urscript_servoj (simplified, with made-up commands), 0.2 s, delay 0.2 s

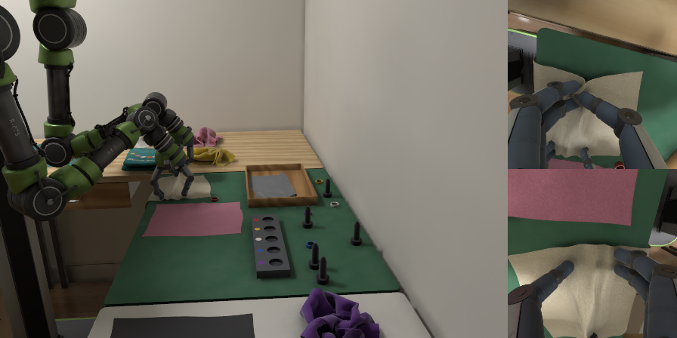R joints -50 2 114 -26 -85 -142, 391 73 17, -1 0 -100, -99 -12 1, 51, tips 0 -32 145, 12 35 146, -12 36 147. L joints -2 -15 134 -7 -80 -171, 405 222 35, 0 0 -100, 99 14 0, 0, tips 0 -10 139, 12 -24 145, -12 -22 145. Torso joints 554. Base. Camera 590 -1149 509, 4 94 -33, 100 -5 -2
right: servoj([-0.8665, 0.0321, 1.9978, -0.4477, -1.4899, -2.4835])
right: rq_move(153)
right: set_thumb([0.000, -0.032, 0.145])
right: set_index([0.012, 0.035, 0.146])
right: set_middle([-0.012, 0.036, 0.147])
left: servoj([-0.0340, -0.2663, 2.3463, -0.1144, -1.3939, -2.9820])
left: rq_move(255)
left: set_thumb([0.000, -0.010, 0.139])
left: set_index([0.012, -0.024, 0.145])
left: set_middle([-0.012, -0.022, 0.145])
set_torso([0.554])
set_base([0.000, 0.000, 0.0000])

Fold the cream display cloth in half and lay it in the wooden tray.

right: servoj([-0.8666, 0.0302, 1.9909, -0.4497, -1.4843, -2.4803])
right: rq_move(226)
right: set_thumb([0.000, -0.013, 0.141])
right: set_index([0.012, 0.019, 0.144])
right: set_middle([-0.012, 0.017, 0.144])
left: servoj([-0.0337, -0.2652, 2.3461, -0.1141, -1.3950, -2.9824])
left: set_thumb([0.000, -0.011, 0.139])
left: set_middle([-0.012, -0.019, 0.144])
set_base([0.000, 0.000, 0.0002])
